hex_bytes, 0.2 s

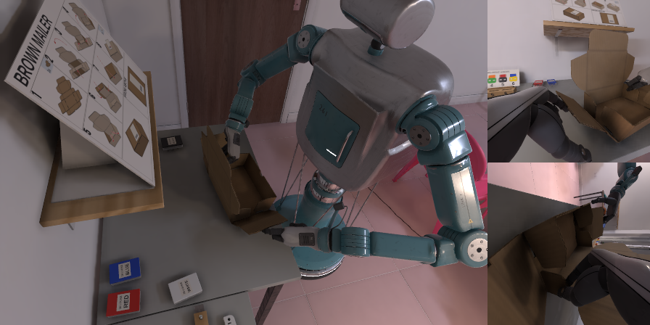R -29 769 690, -63 75 -19, 37 8 -92, 0, tips 17 39 124, 17 50 124, 7 45 63. L 172 753 437, -32 73 61, 94 15 32, 53, tips 15 0 125, 15 -93 126, 6 -43 74. Base. Camera 822, 6 73 68, 100 -9 0

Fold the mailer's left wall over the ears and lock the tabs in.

8047E37FD800800800FFF80E8028008008008008008008007CF8227A681A8647FF728800800800800800800800800800800800800
